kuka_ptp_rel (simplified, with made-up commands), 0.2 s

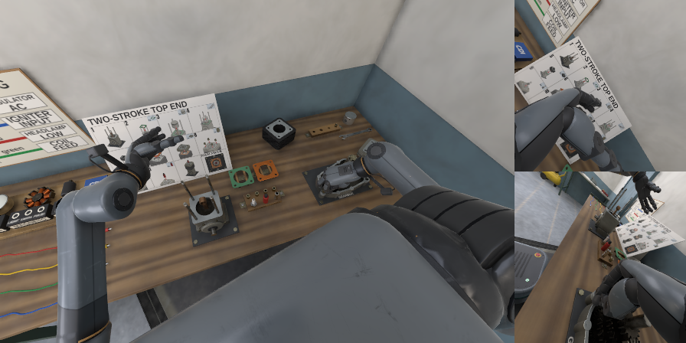R joints -42 42 22 119 88 -70 -75, 279 -420 51, 6 3 -100, 51 86 5, 0, tips 13 50 118, 23 39 117, 6 54 121, -14 43 56. L joints 2 16 -12 119 -147 47 -89, 548 -1 296, 37 -92 -10, -83 -38 40, 96, tips 17 13 122, 29 -106 123, 6 -107 125, -18 -107 121. Torso joints 716. Base. Camera 110 -35 678, 48 -27 -83, -48 -88 0

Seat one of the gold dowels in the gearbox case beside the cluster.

R: PTP_REL {A1 0.50, A2 -0.03, A3 -0.36, A4 -1.13, A5 0.16, A6 0.03, A7 -0.71}
R: SET_thumb({thumb_x -0.9, thumb_y 0.6, thumb_z 0.7})
R: SET_index({index_x -0.3, index_y 1.3, index_z 2.4})
R: SET_middle({middle_x 0.0, middle_y 0.3, middle_z 1.1})
L: PTP_REL {A1 0.28, A2 -0.33, A3 -0.23, A4 -0.18, A5 -0.57, A6 0.21, A7 0.18}
